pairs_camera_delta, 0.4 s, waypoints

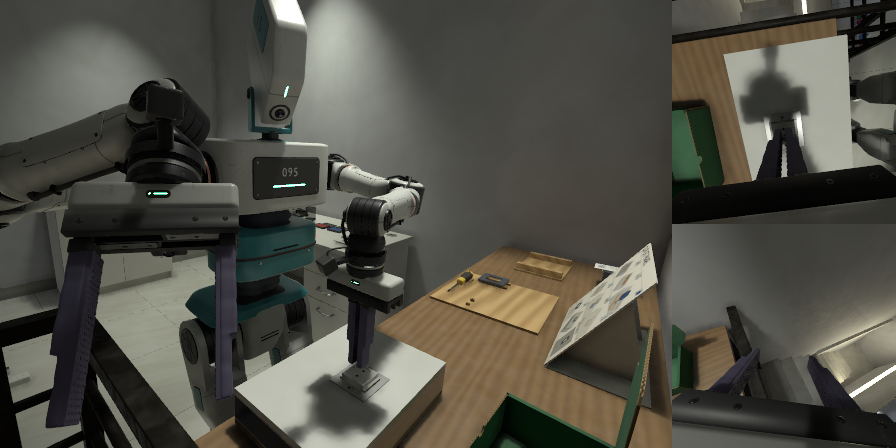R -133 121 239, 15 89 -43, -96 2 -29, 88. L 41 240 605, -5 97 23, -75 -19 64, 8. Base. Camera 1296, 4 -97 -23

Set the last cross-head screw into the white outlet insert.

R: position x=+1 y=+0 z=+0 | L: position x=-10 y=+3 z=-11 rotation rx=+0.0 ry=-0.3 rz=+0.1 grip=-8 | base forward=+0 left=+0 turn_left=+0.0
